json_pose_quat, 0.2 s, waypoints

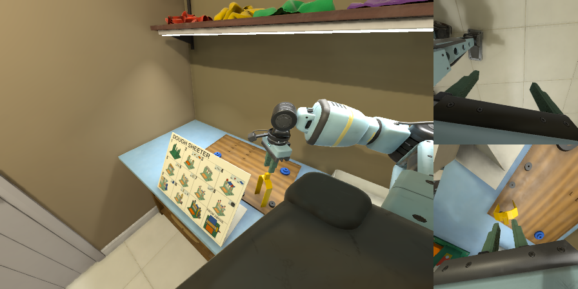R 319 -440 1047, -1 0 -100, 91 -41 -1, 25. L 14 323 417, -1 0 -100, 2 100 0, 110. Base. Camera 105 -49 1443, 67 -46 -59, -57 -82 0
{"right": {"position": [0.319, -0.440, 1.047], "rotation": [0.002, -0.841, -0.541, 0.003], "gripper": 0.025}, "left": {"position": [0.014, 0.323, 0.417], "rotation": [0.004, -0.009, -1.000, 0.002], "gripper": 0.110}, "base": [0.000, 0.000, 0.000]}

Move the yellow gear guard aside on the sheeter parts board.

{"right": {"position": [0.319, -0.441, 1.031]}}
